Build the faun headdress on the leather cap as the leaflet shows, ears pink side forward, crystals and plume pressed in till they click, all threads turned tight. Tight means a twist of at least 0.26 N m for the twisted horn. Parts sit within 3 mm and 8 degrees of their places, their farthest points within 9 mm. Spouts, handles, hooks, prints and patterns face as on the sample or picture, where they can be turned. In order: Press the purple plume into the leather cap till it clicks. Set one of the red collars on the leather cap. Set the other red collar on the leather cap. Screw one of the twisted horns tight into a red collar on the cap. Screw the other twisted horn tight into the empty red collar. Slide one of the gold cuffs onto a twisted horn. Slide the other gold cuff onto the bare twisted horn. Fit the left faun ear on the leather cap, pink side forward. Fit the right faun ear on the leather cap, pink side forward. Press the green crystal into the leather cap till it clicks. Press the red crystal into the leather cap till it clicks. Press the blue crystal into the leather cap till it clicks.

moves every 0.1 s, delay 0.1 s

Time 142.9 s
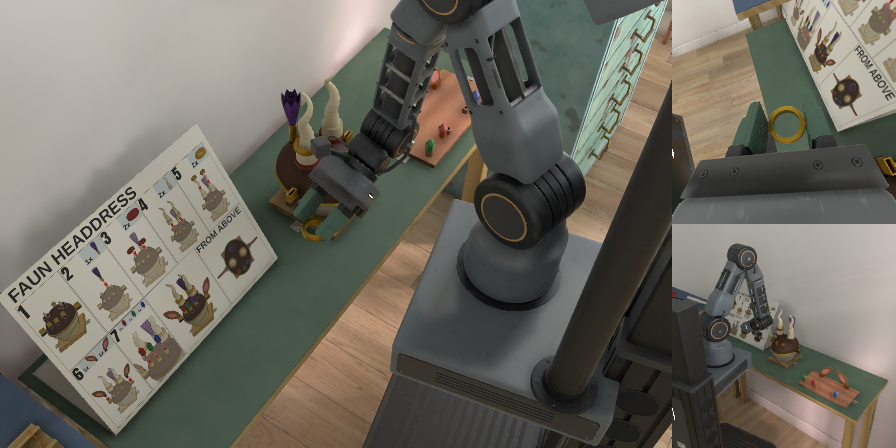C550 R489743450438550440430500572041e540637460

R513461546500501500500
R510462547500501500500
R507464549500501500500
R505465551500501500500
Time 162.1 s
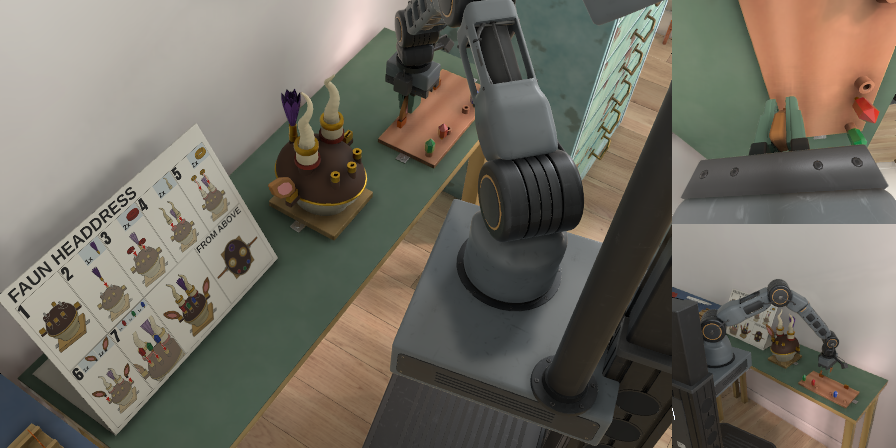C550 R536783559501600500583499445009e550672500

R499476498
R492468490
R483466482501500500500
R474465472
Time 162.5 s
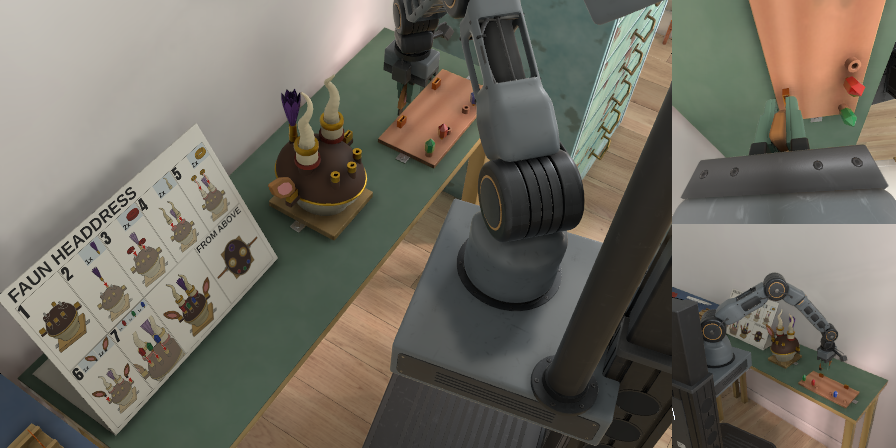C550 R534772556501600500583500445009e550665497

R468466465501500499500
R465470461
R464474460501500499500
R466479462501500499500
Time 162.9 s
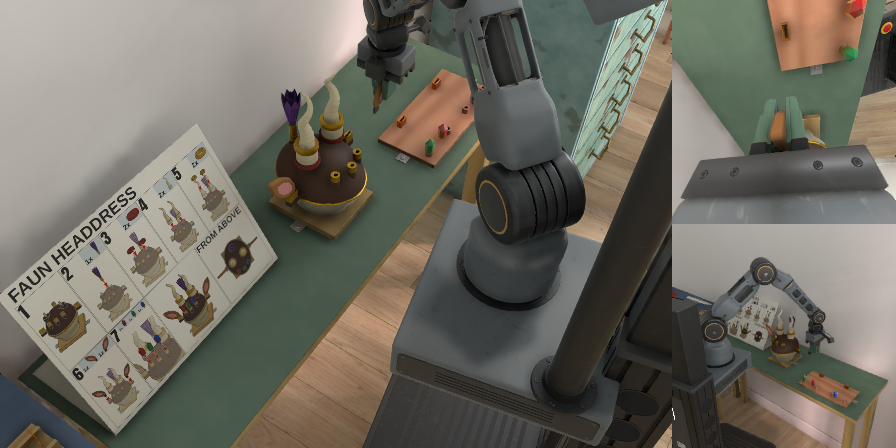C550 R517756538502600503583500445009e543648480

R469485466501500499500
R477495476
R486503485
R494504494
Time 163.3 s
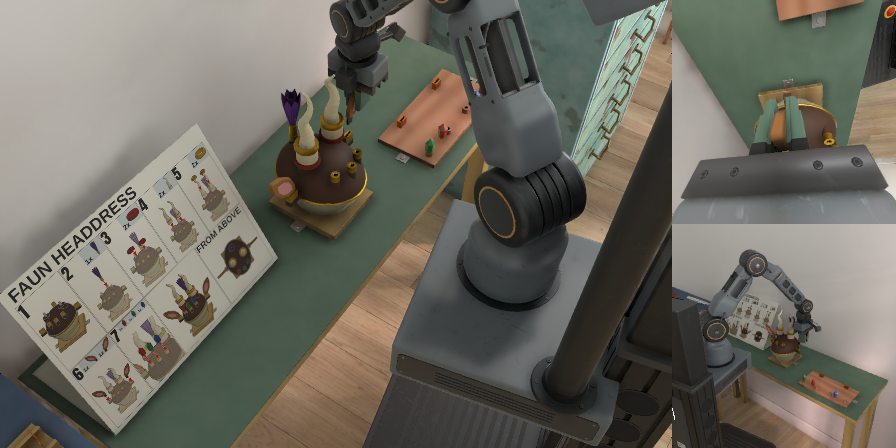C550 R508752528503600504583500445009e540644473

hold
hold
hold
hold
R501508500
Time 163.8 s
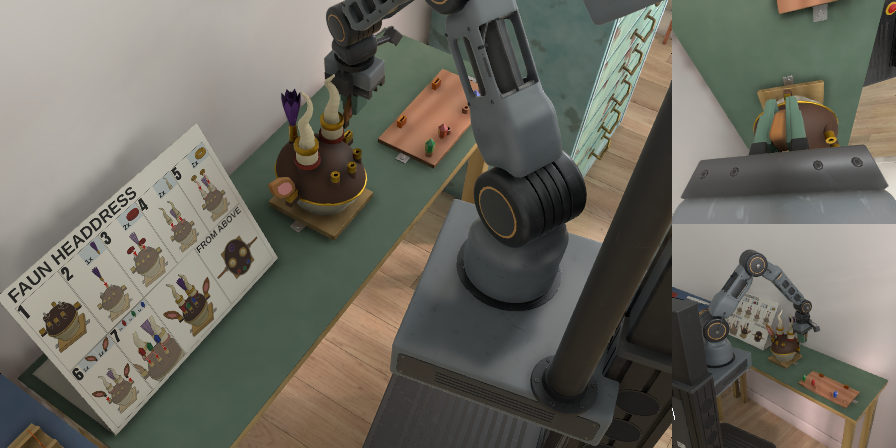C550 R507753527503600504583500445009e539644473

R502515500499500500500
R501515500
R500512500
R500510500
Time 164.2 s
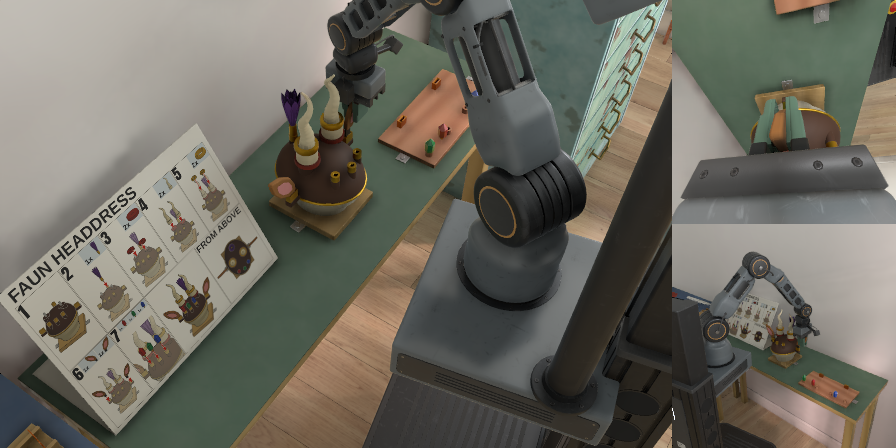C550 R507759527503600503583499445009e538646475

R500511500
R500513500
R500512500
R500509500
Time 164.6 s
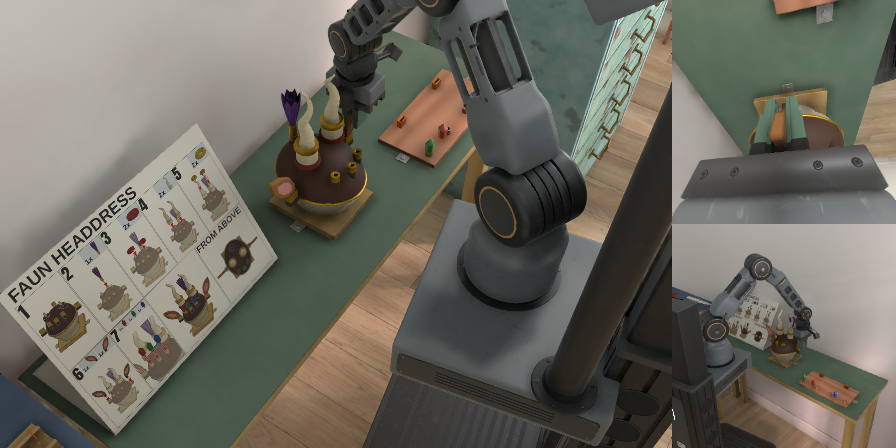C550 R507762527502600503583500445009e537648477

R500508500
R500506500
R500503500
hold
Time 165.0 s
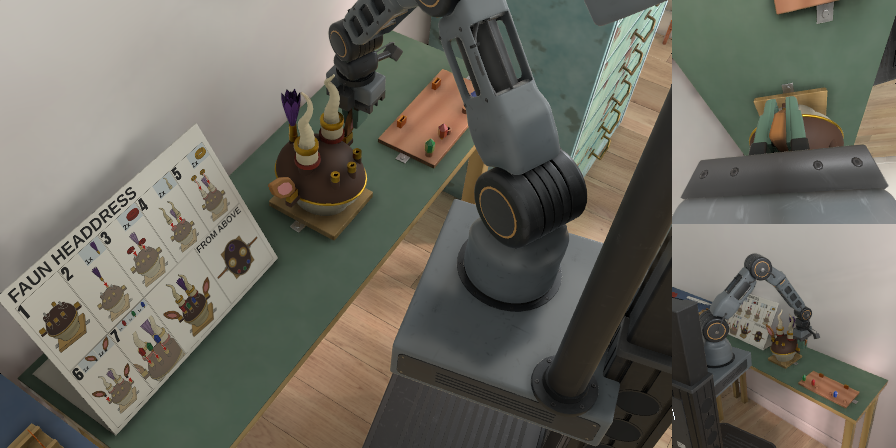C550 R507762527502600503583500445009e537648477

hold
R500503500501500499515
hold
R500503500500500500500
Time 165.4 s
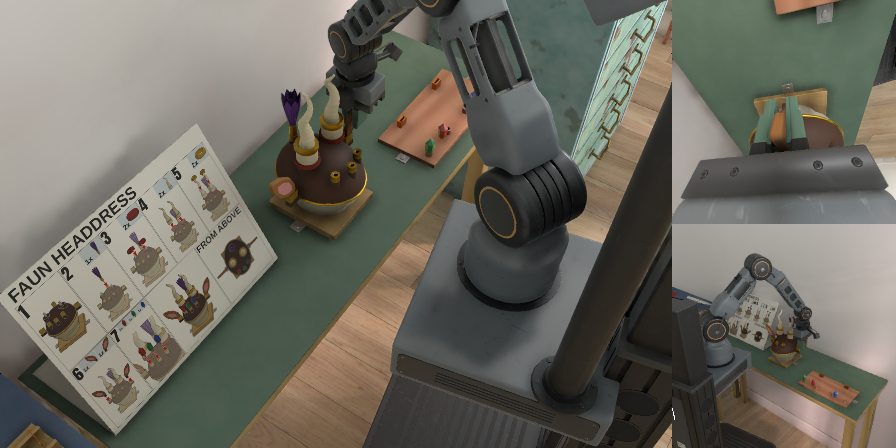C550 R507762527503600503583500445008e537648477

hold
hold
hold
hold
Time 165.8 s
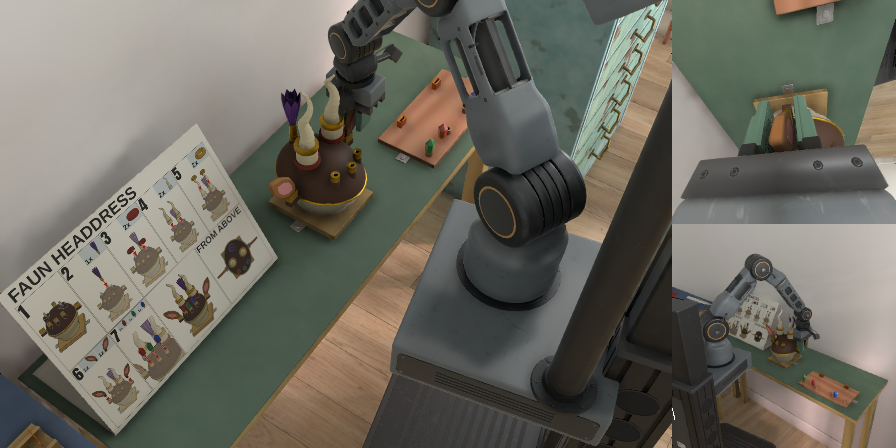C550 R507763527503600503583500445024e537649477

hold
R500486500
R500471499500500500507
R504460499
R510457501500501500500
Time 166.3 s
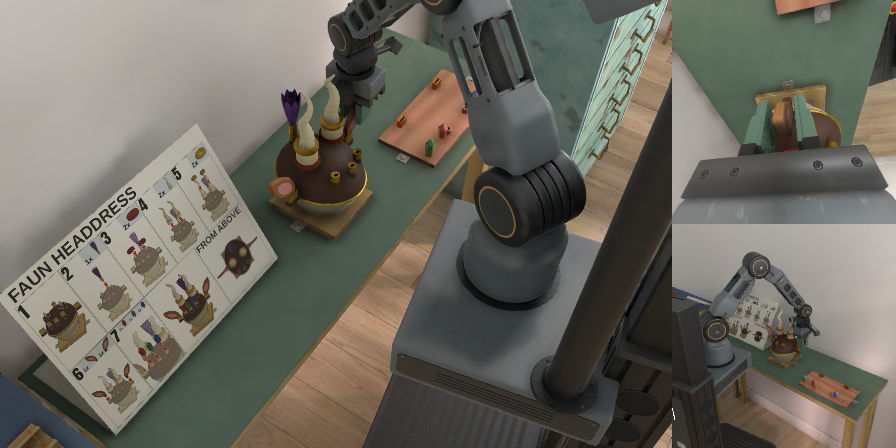C550 R507756527503600503583500445024e538646474

R528472503499501500500
R545493505498502501500
R553512507
R555526507499502501500
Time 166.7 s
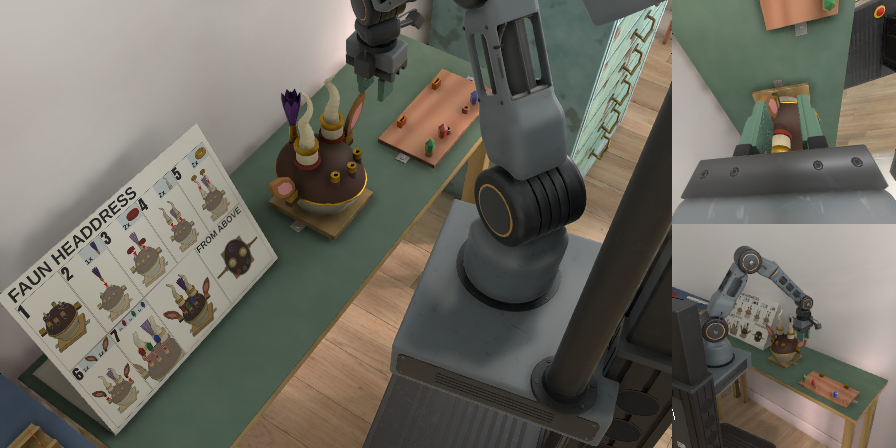C550 R519744528502600502582500443031e547639469

R551535506
R544539505499501500500
R528540503499501500500
R514539501
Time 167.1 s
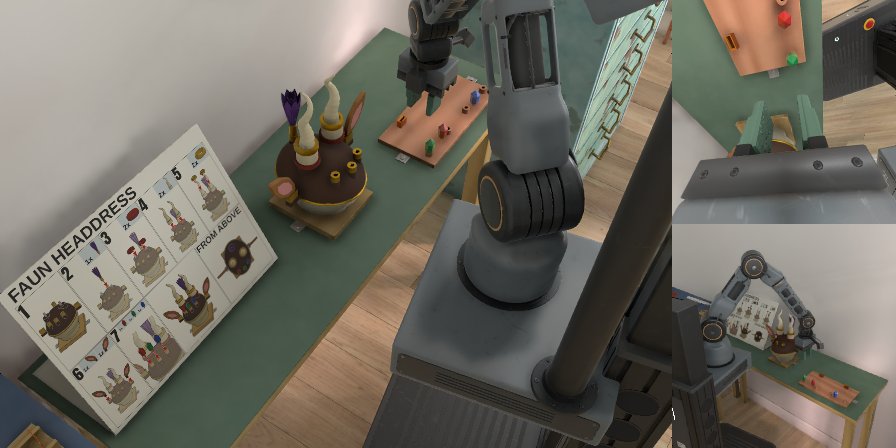C550 R541758531500600500581500441031e554643477

R505532501
R501523500
R500512500
hold
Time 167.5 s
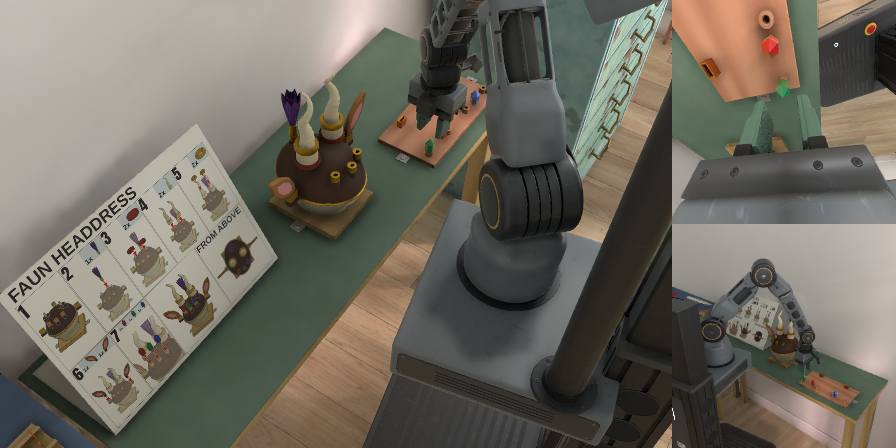C550 R545772531500600500581500441031e554650486

hold
hold
R499508500500499500500
R499517501500498500500
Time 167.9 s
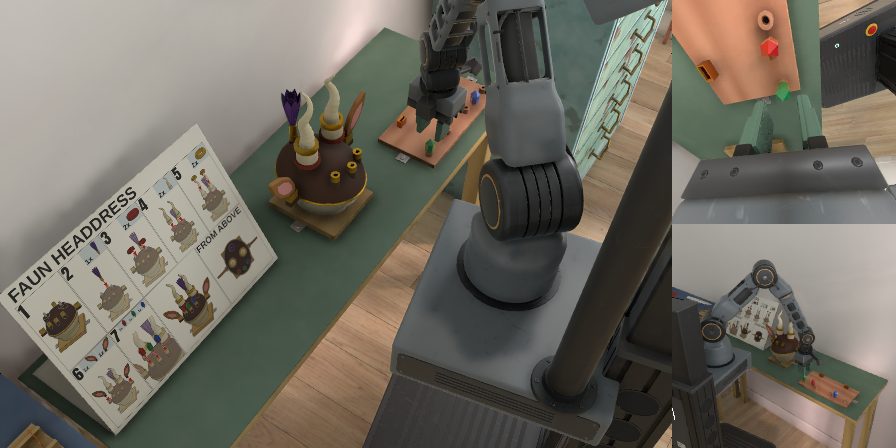C550 R545775531500600500581500441031e554652487

R500522502500497500500
R500522501500497500495
R500517500
R500511500
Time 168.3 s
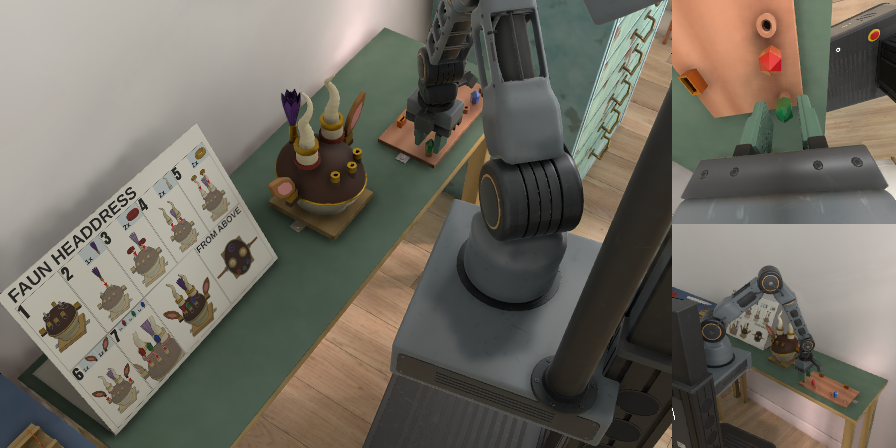C550 R545783531500600500583500444031e553657492

R500505500
hold
hold
R500500500500500500474
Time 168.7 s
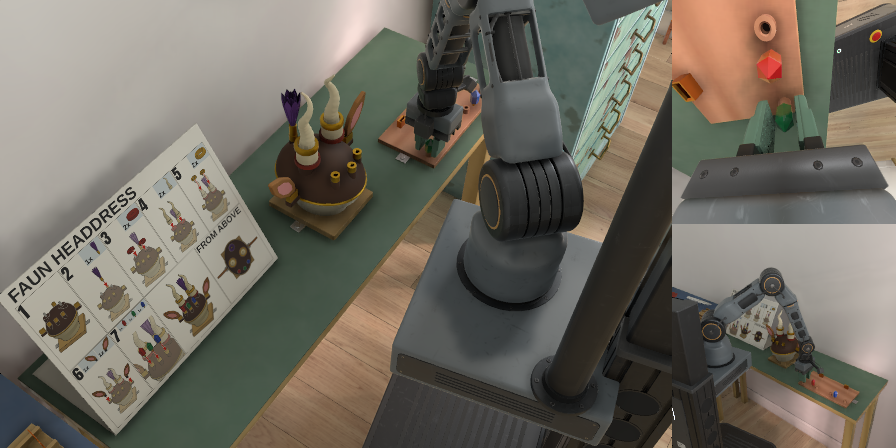C550 R545785532500600500583500444026e553659493

hold
hold
hold
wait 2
R500490498
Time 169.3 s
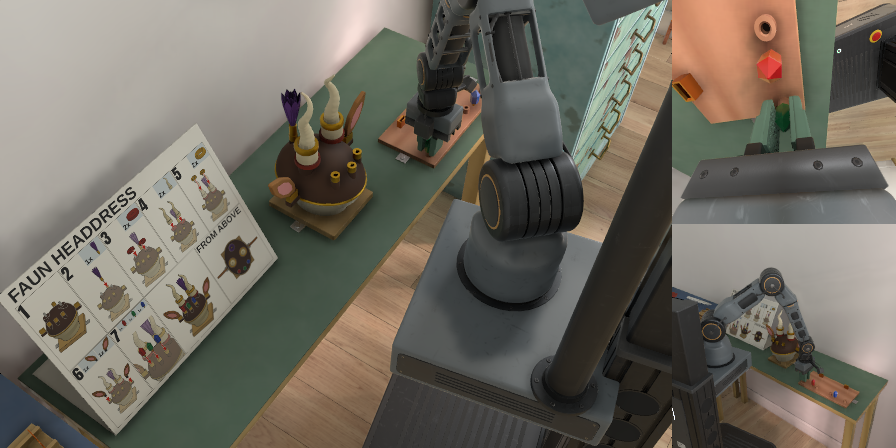C550 R545785532500600500583500444015e553659493

R499479494
R496472480500504500500
R492470464500508500500
R486469455500511500500
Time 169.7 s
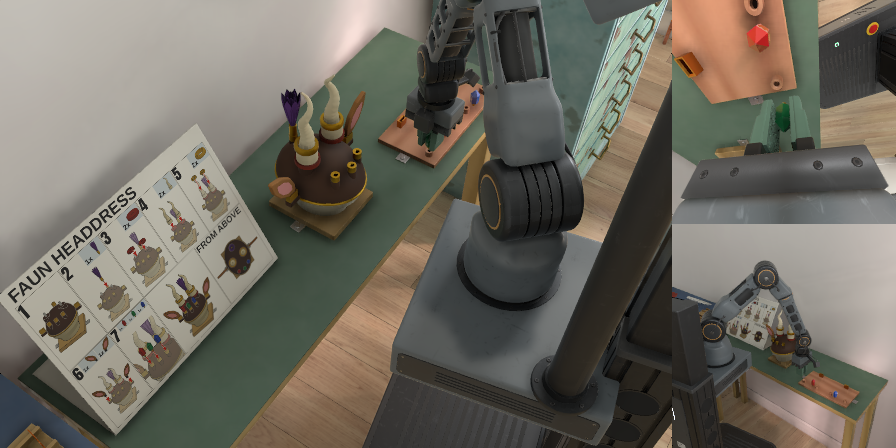C550 R544775525500600500581500441015e553652487

R481469452499513500500
R474469453499514500500
R467469456499515500500
R460470463499515500500
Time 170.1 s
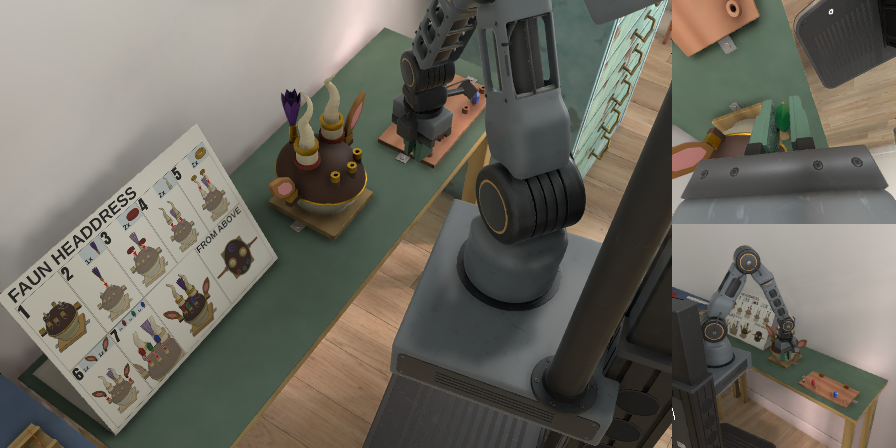C550 R534761505501600501567500426015e551638468

R455472470499515500500
R452477480499514501500
R453483489499512501500
R464492497499508500500
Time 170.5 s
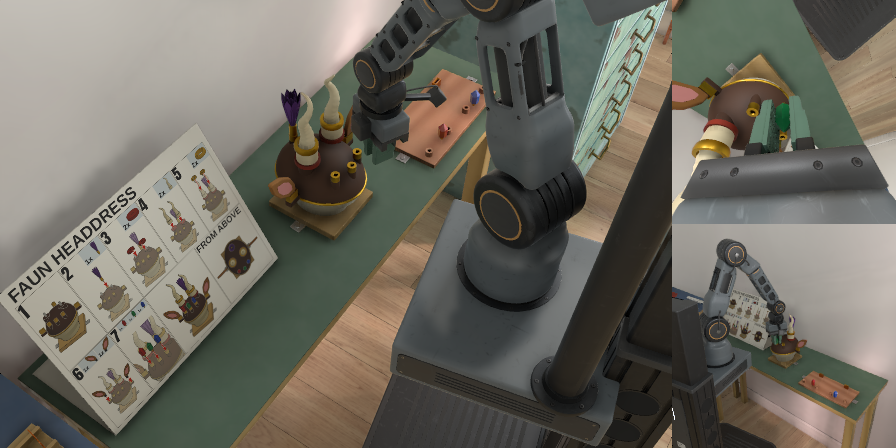C550 R514750493501600500549500413015e548632453

R476500501500504500500
R488503501
hold
hold
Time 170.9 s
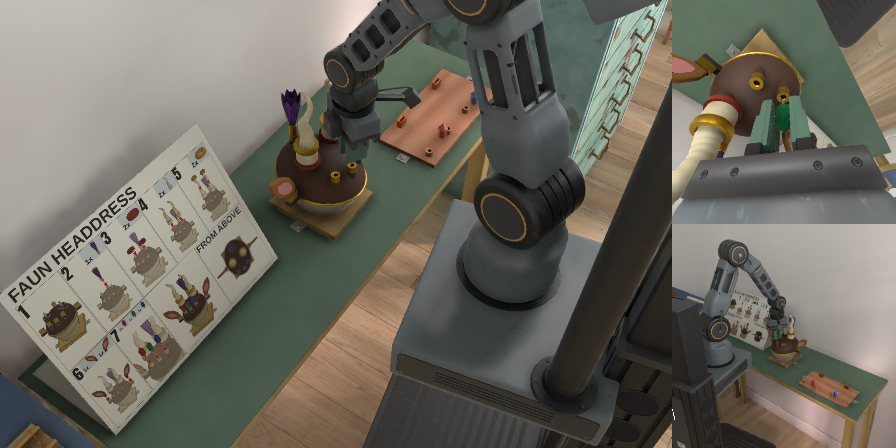C550 R505749493501600500544500410015e544634454

hold
R499506501
R499511501
R499512501
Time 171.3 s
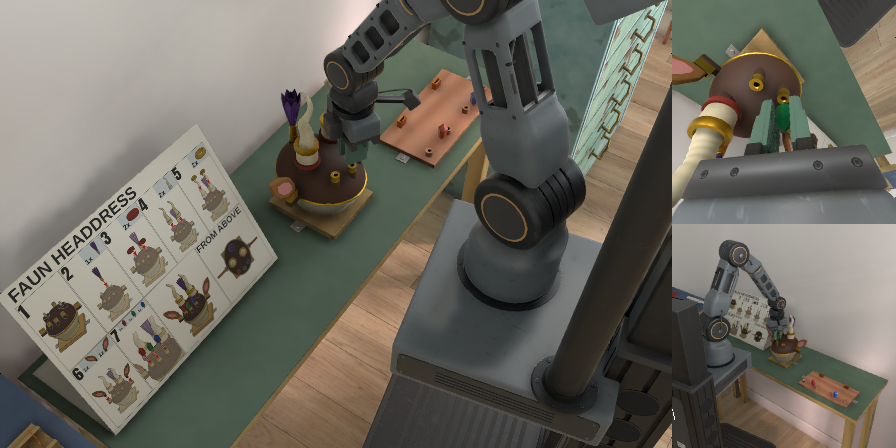C550 R505752493501600500544500410015e542635455

R500510501500500501500
R500510500
R499511500
R499511500
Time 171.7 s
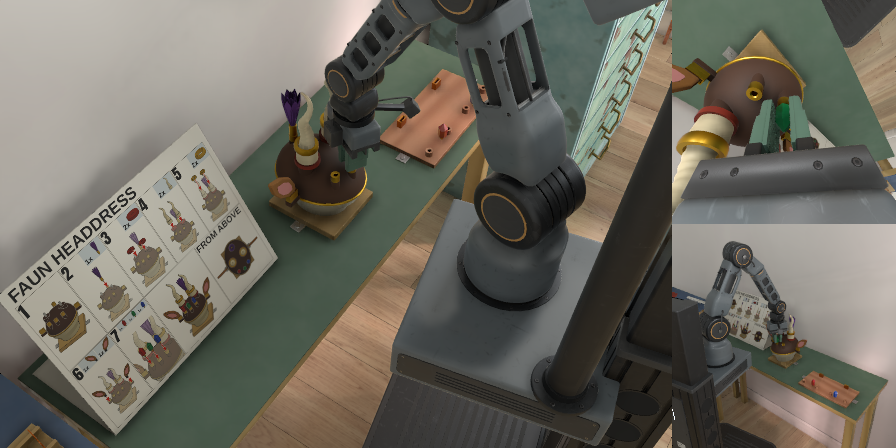C550 R505755493500600500544500410015e540636457

R499514500
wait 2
R499511500
R499508500
R499507500
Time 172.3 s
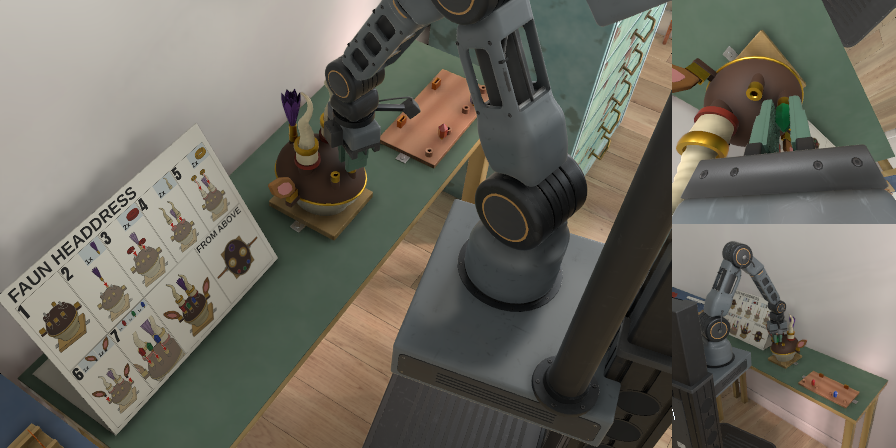C550 R505755493500600500544500410015e540636457

hold
hold
R499503500
R499499500
R499498500
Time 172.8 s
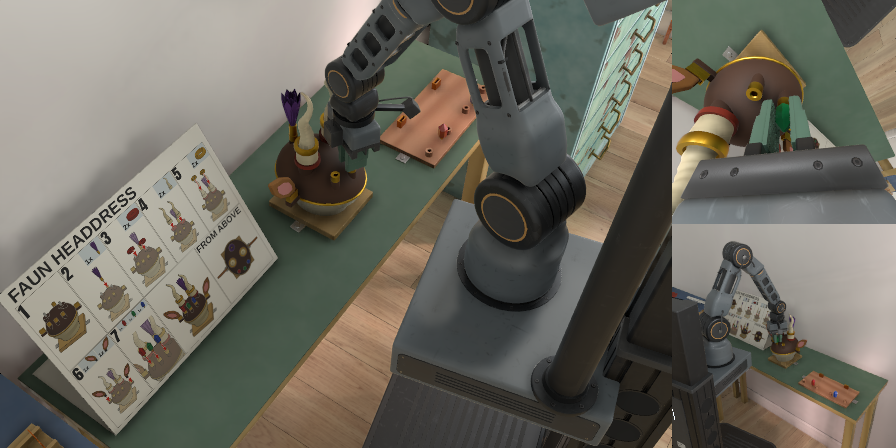C550 R505755493500600500544500410015e540636457

hold
hold
R499499500
hold
hold
R499499500500500500510
R499499500500500500509
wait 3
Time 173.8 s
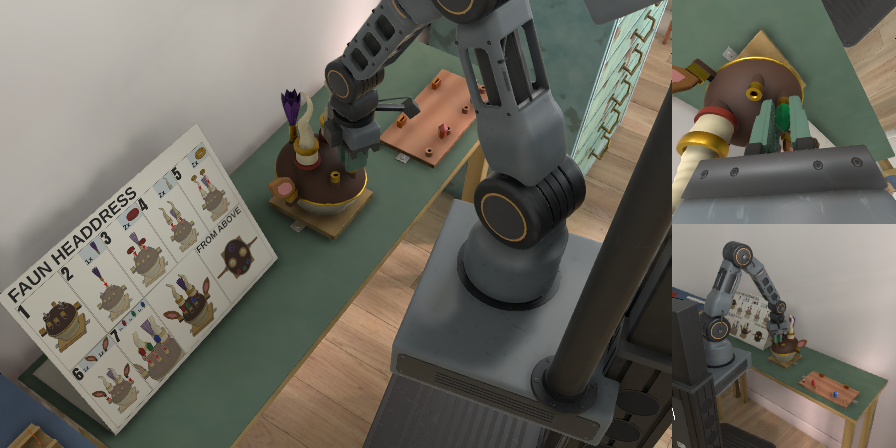C550 R505755493500600500544500410019e540636457

hold
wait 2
R500489500
R501477500500500500506
R508472500500499500500
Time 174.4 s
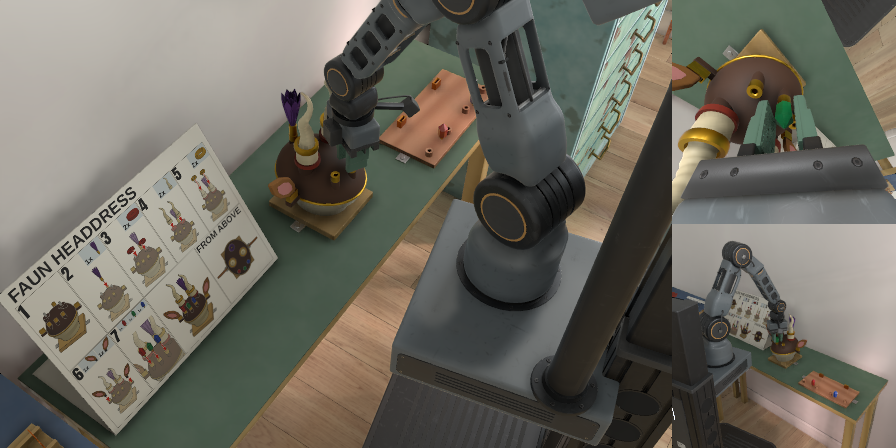C550 R505753493500600500544500410024e542635456

R517473501499498501500
R532485507499496502500
R545499514499494503500
R548511521498493503500
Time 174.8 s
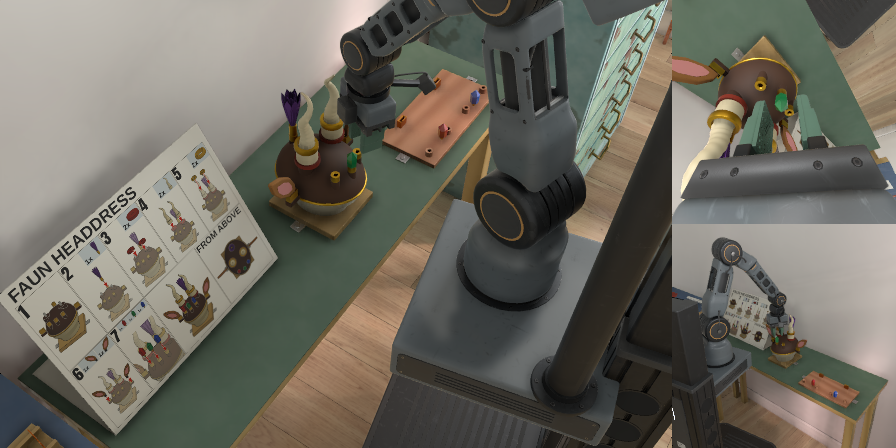C550 R513742494498600499547500412030e551631449

R545518528498493503500
R541523534498493503500
R537525538498493502500
R533527541498494502500
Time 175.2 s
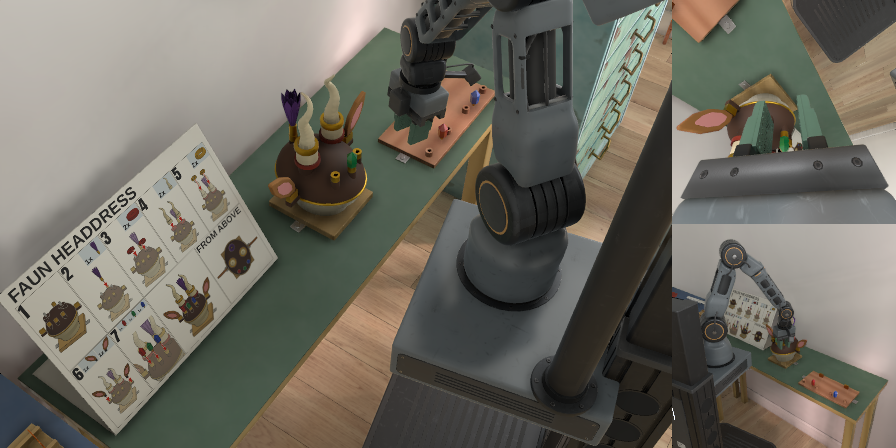C550 R533749506493600495556500417030e555633458

R529527544498494503500
R525527546498493503500
R521528547499493502500
R516527544499495501500
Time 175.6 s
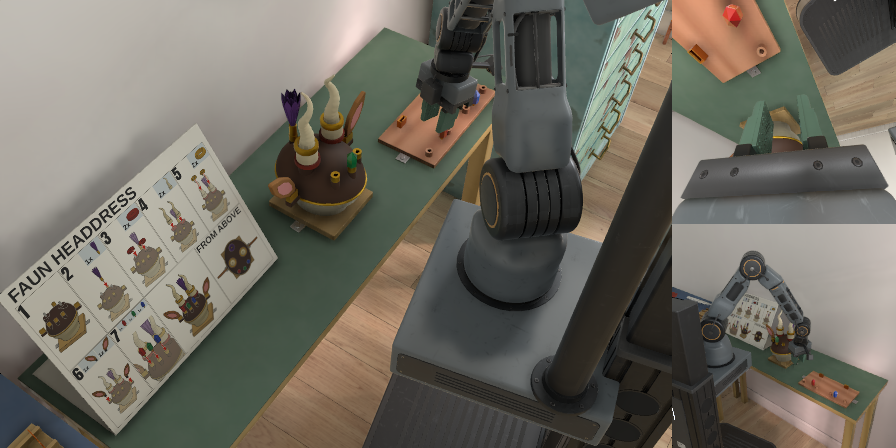C550 R546761525489599490564500423030e559643478

R512525538499496501500
R507520527500497501500
R504515516
R501509507
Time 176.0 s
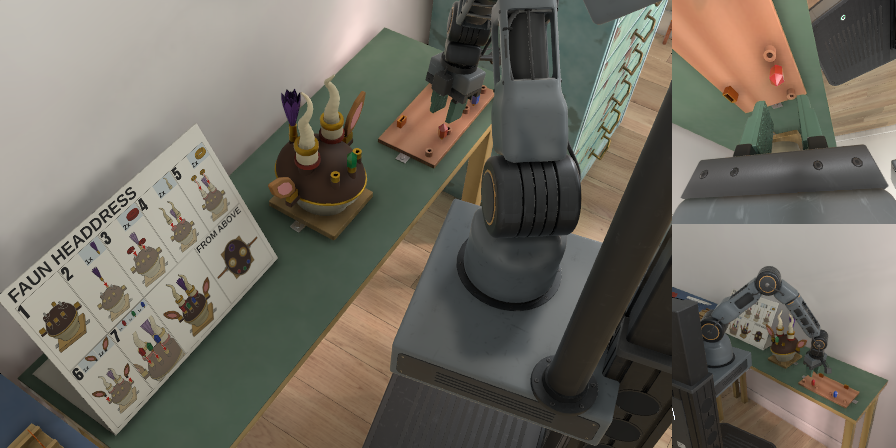C550 R552771541487598488569500428030e562656492

R500503502500500500500
hold
hold
R500509500500499500500
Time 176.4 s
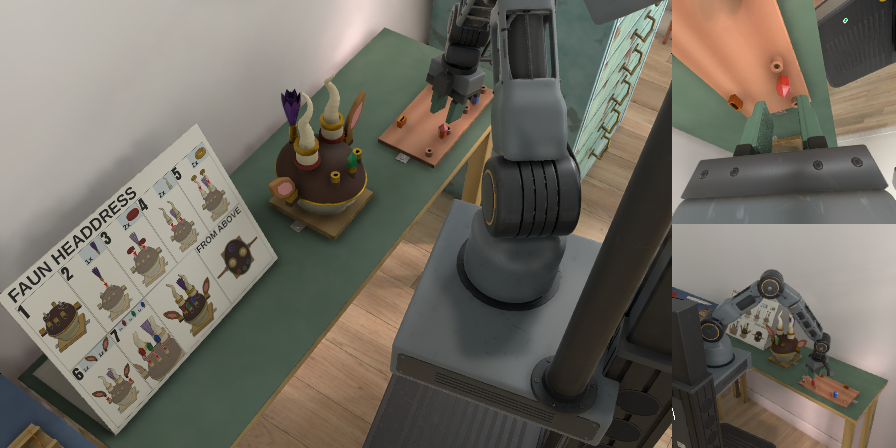C550 R552773543487598488569500428030e562658494

R500518500
R500523501500498500500
R500523501501498500495
R500518500
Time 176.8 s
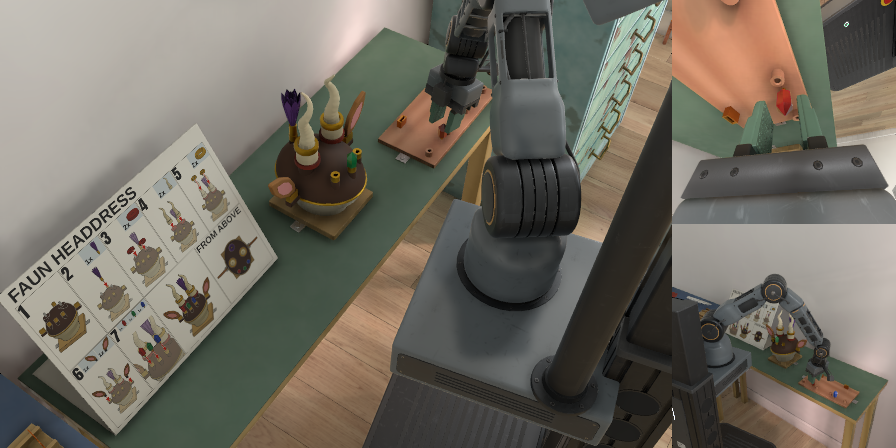C550 R552782543488598488571500430030e562664498

R500512500
R500505500
hold
hold
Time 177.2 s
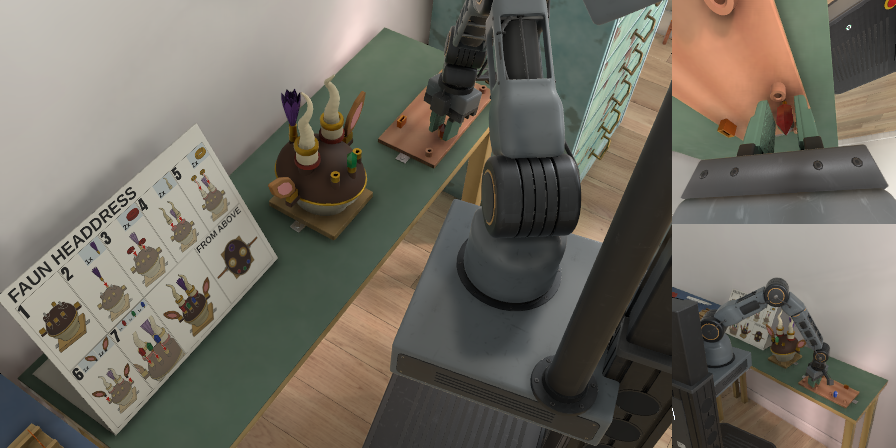C550 R552786543488598488571500430025e562667499

R500500500500500500475
hold
hold
hold
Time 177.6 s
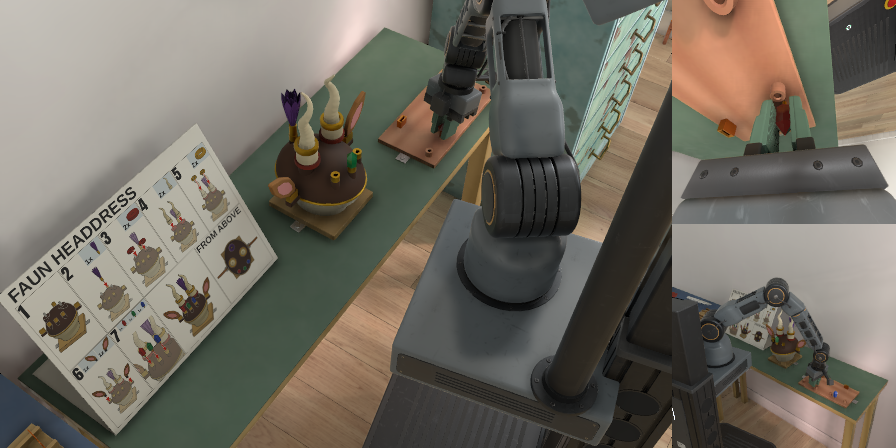C550 R552786543488598488571500430015e562667499

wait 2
R500487499
R500472497
R497458488500501500500
R493451477499503500500
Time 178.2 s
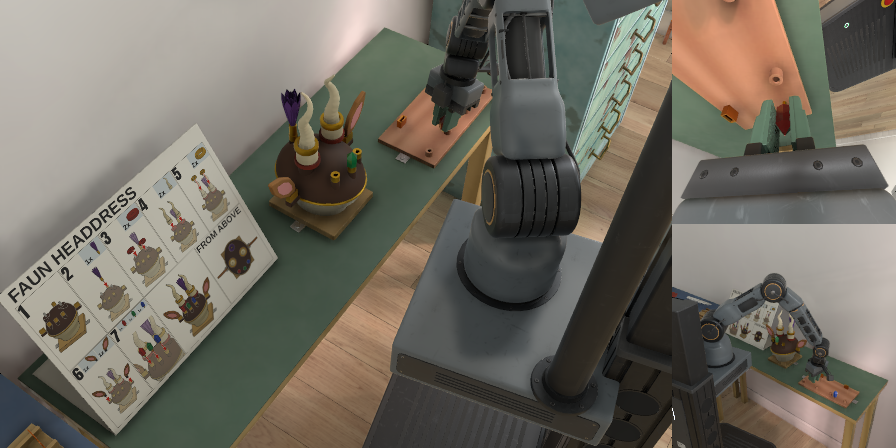C550 R552777542488599488571500430015e562662497

R488452465499505500500
R484457458499506500500
R479464454499506500500
R474469452499507500500
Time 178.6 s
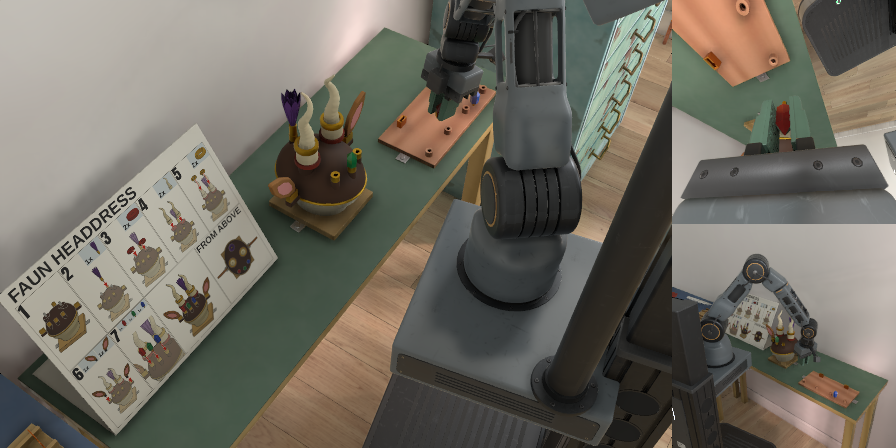C550 R546757526487599489565500424015e560644480

R469473452500507500500
R464477453499506500500
R459482455499506500500
R454486458499507501500
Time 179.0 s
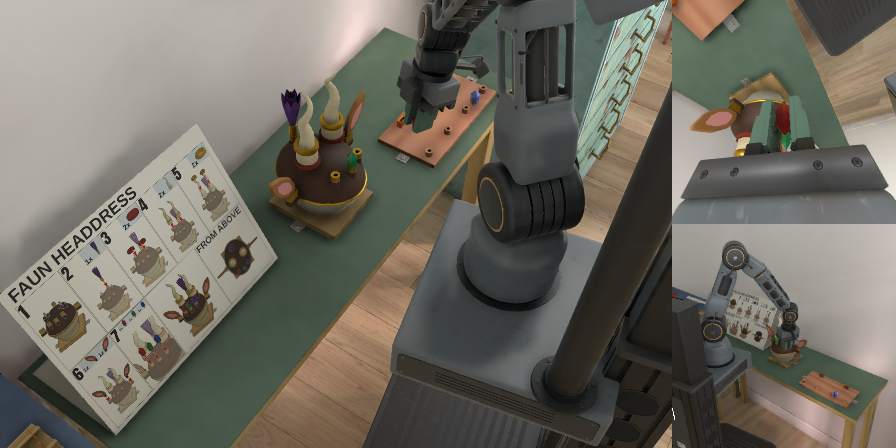C550 R532745505487599490558500418015e557633459

R449491464499508501500
R447497470499508500500
R447506478499507500500
R453514486500505501500
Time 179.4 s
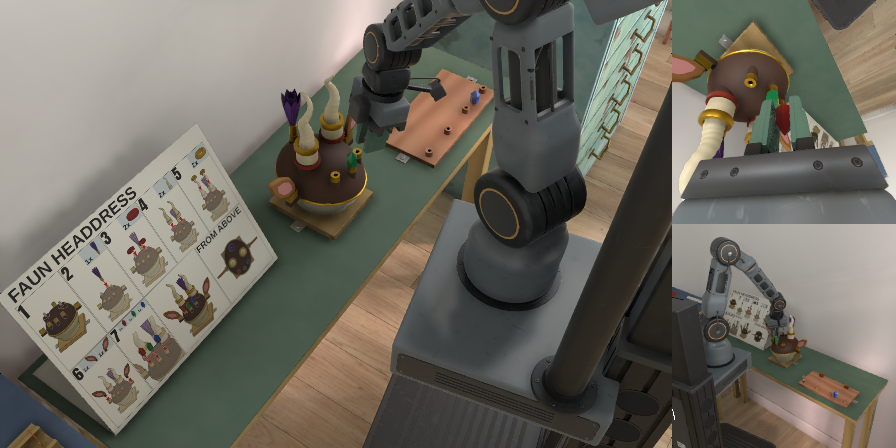C550 R510743490486599492548499412015e553630448

R468517493500503501500
R484516498
R495510500
hold
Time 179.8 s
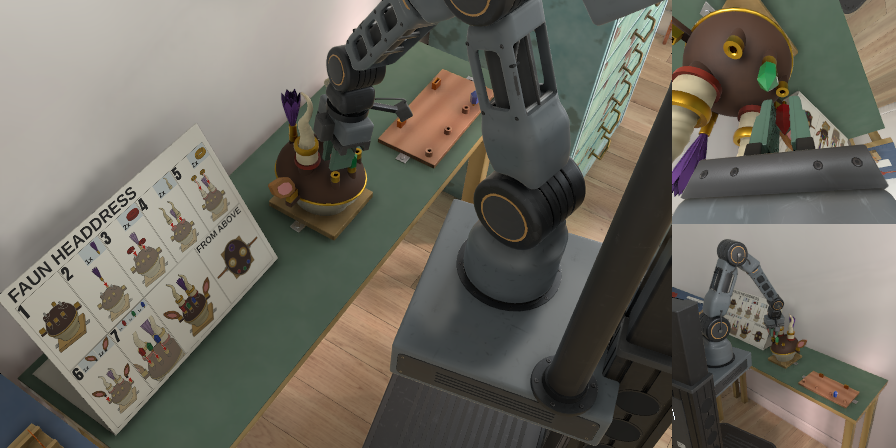C550 R498749487485599492544500410015e544633453

hold
hold
R499506501
R499512501
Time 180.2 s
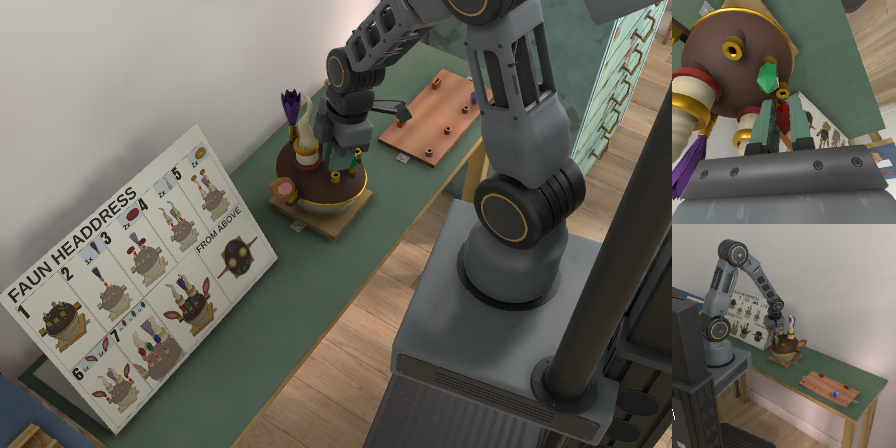C550 R498750487485599493544500410015e544634453

R499513501
R500511500
R500512500
R498513500
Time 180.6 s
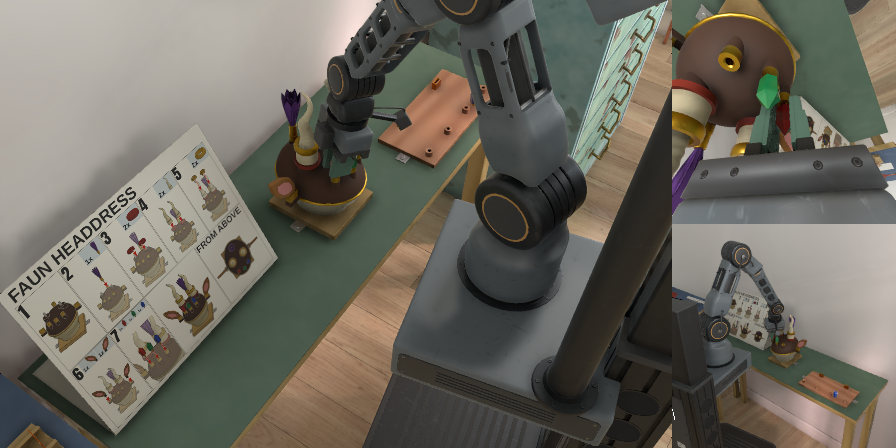C550 R498755488485599493544500410015e541635456

R498511499
R497514499
R497515499
R497514499
R498511499
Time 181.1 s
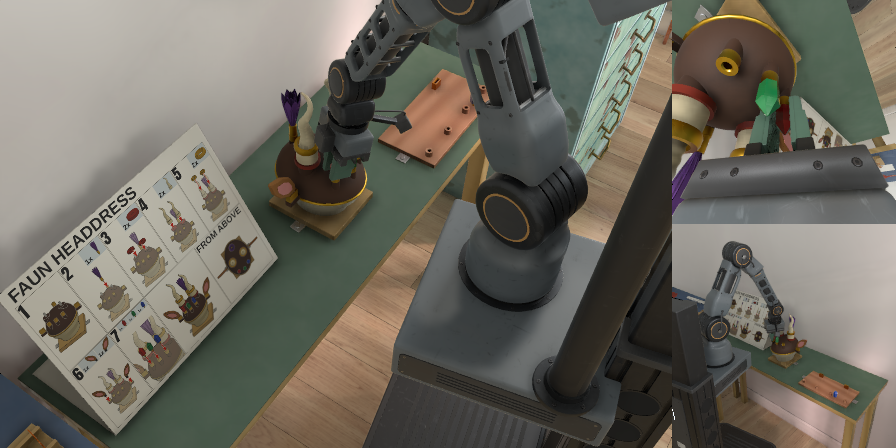C550 R498755488484599493544501410015e540636457

R498508500
hold
hold
R498503500
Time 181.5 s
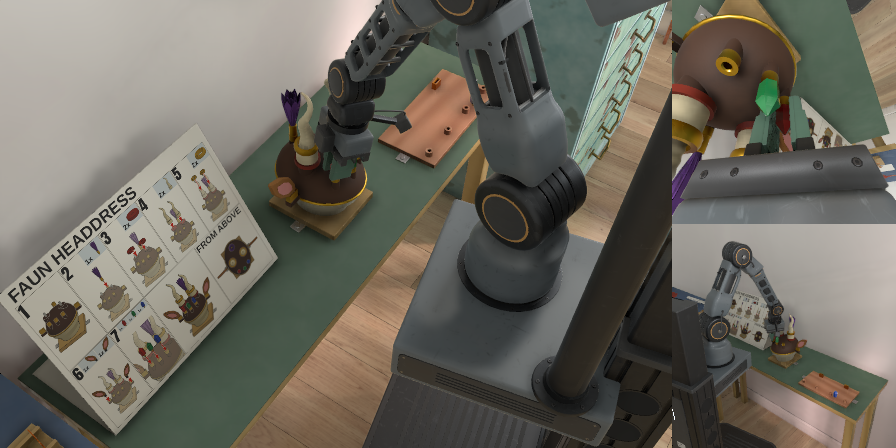C550 R498755488484599493544501410015e540636457

R498500500
R498499500
hold
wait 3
R498499500499500500510
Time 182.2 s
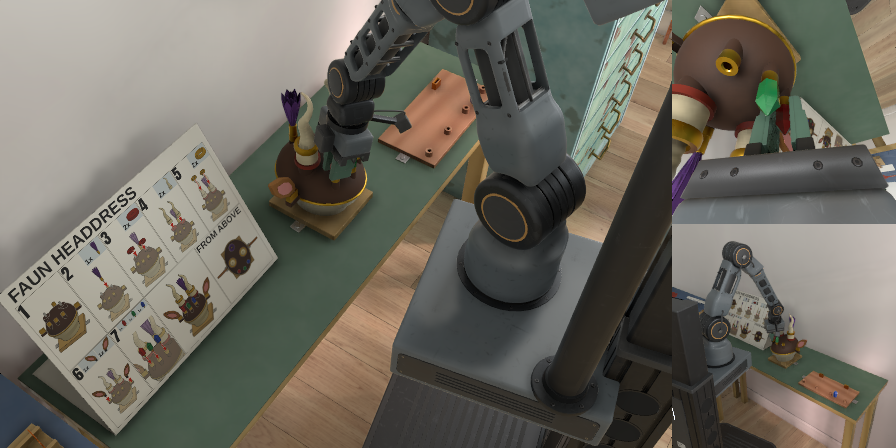C550 R498755488485599493544500410015e540636457

R498499500499500500509
hold
hold
hold
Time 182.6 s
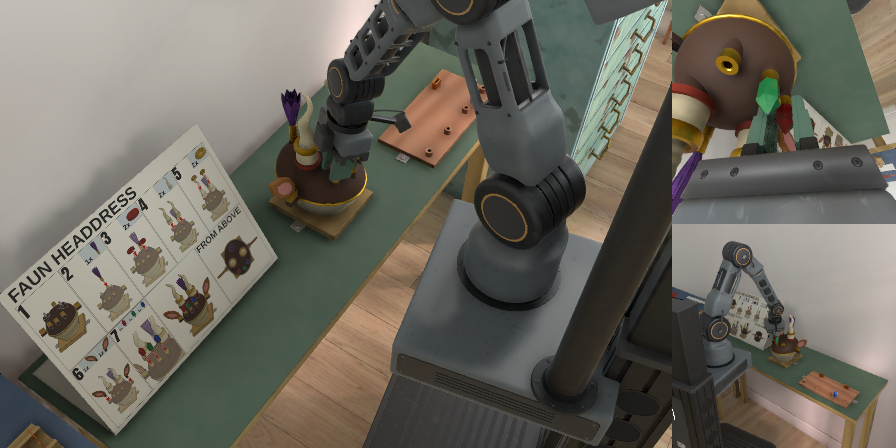C550 R498755488485599493544500410024e540636457

hold
hold
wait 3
R500488500
R502476500500500500506
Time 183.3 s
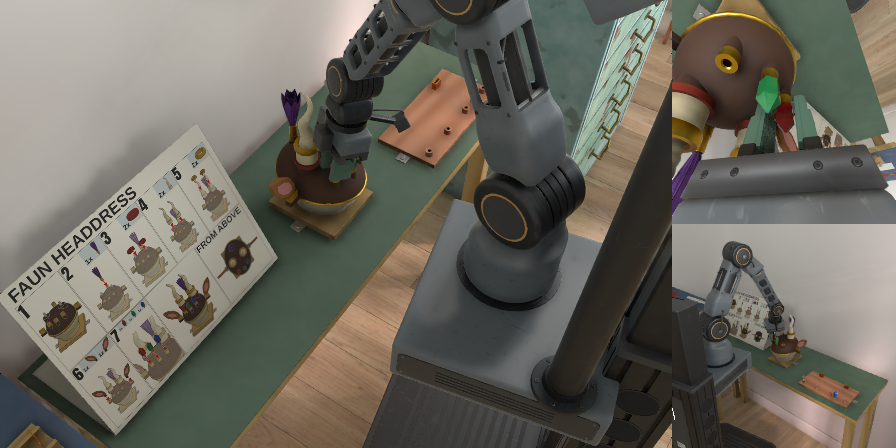C550 R498753488485599492544500410024e541635456

R511472503500499500500
R522474508
R537485517500498500500
R549497525500496500500
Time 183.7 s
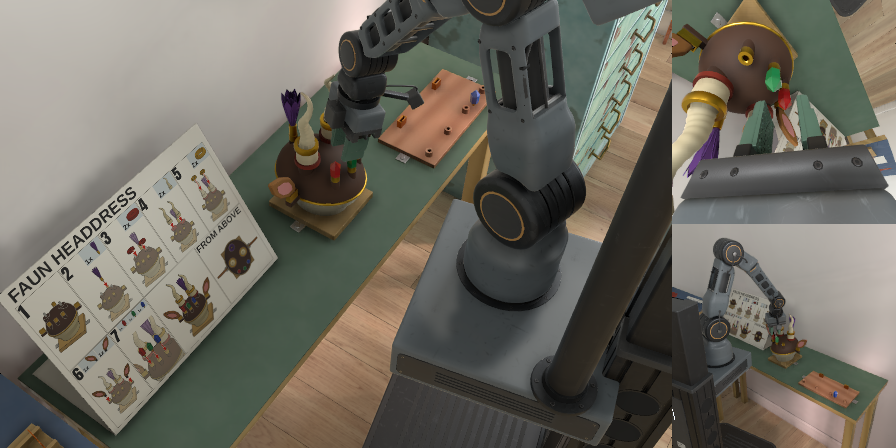C550 R505743491485598492545500411030e549631450

R552506531500495500500
R550511535500495499500
R547514538500495499500
R545516542500496499500
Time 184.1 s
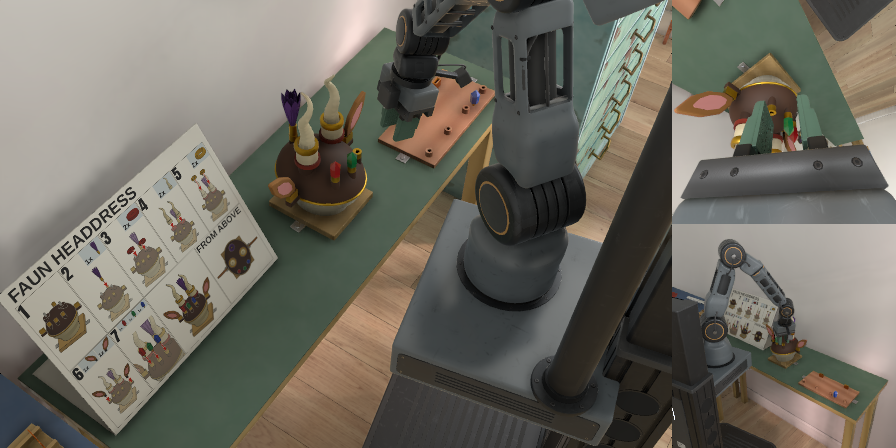C550 R530746507485598490552500415030e556633459

R543517544501496500500
R541518545501496500500
R539519547501496499500
R537520549500496499500
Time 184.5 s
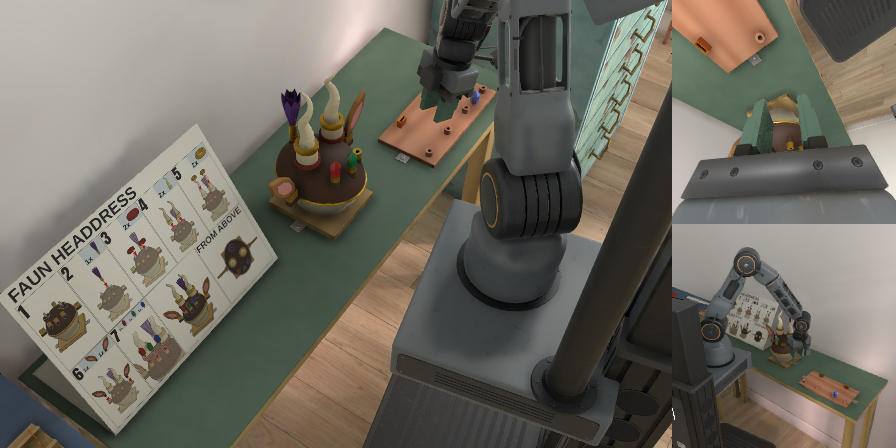C550 R546753524485598490557500418030e560638471

R535521550500495499500
R533521551501495500500
R530521551501496500500
R529522552501496499500
